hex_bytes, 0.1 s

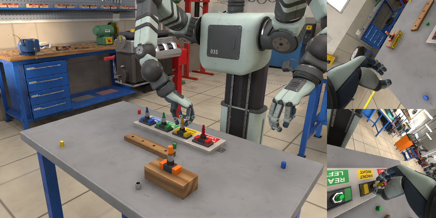R 61 347 837, 0 100 0, 99 0 -10, 18, tips 13 24 104, 20 55 105, 5 55 105, -8 34 56. L 288 259 603, 0 100 1, 84 -1 54, 22, tips 12 -22 105, 20 -56 105, 5 -56 105, -9 -34 55. Base. Camera 411, 0 34 94, 100 0 0

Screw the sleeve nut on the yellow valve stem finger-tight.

800800800800800800C7F8008008007FA7E68008007EC800800800800800800800800800800BC1800800800800800800800800800800800800800800800
